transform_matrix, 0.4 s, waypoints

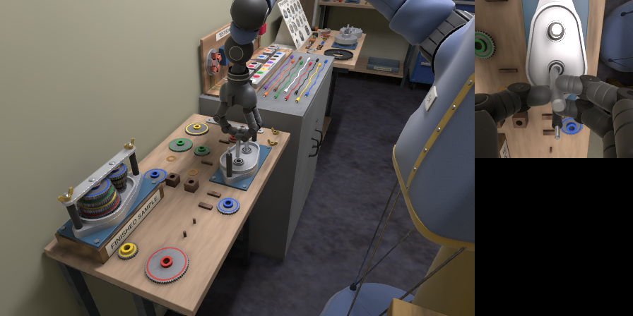R 627 -109 129, 2 0 -100, -96 29 -2, 1, tips 0 -13 158, 15 11 160, -15 10 160. Base. Camera 468 725 656, 15 -80 -58, -98 -19 0
matrix: -0.288 -0.958 0.015 0.627 -0.958 0.288 -0.003 -0.109 -0.001 -0.016 -1.000 0.129; gripper: 0.001; thumb: 0.000 -0.013 0.158; index: 0.015 0.011 0.160; middle: -0.015 0.010 0.160
base: 0.000 0.000 0.000

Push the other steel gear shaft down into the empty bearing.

matrix: -0.288 -0.958 -0.005 0.627 -0.958 0.288 -0.001 -0.108 0.002 0.004 -1.000 0.123; gripper: 0.000; thumb: 0.000 -0.011 0.157; index: 0.015 0.008 0.159; middle: -0.015 0.008 0.159
